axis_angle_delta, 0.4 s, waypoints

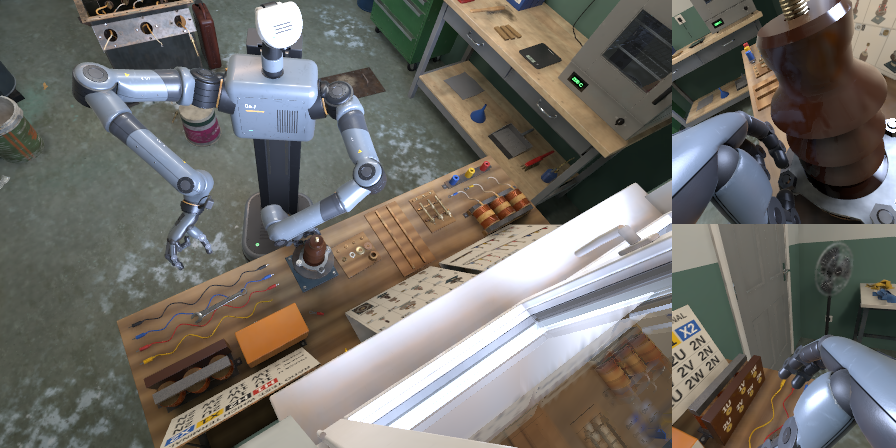R 577 -214 325, 55 34 -76, 52 -86 0, 72, tips 17 2 124, 28 91 125, 6 91 124, -13 40 66. L 425 126 118, 19 9 -98, 50 -87 1, 11, tips 17 -27 108, 26 -65 109, 6 -44 75, -13 -40 67. Base. Camera 987 66 1344, -46 13 -88, 4 99 12

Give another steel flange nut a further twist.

right position: 0.0 0.1 0.0; rotation: 0.16 0.92 0.37 0.2; gripper: 7.1; thumb: 0.0 0.0 0.0; index: 0.0 0.0 0.0; middle: 0.0 0.0 0.0; ring: 0.0 0.1 -0.1
left position: 0.1 0.0 0.0; rotation: -0.92 -0.31 -0.22 0.3; gripper: 1.2; thumb: 0.0 0.0 -0.1; index: 0.0 -0.1 0.0; middle: 0.0 0.0 0.0; ring: 0.0 0.0 -0.1
base: 0.0 0.0 0.0
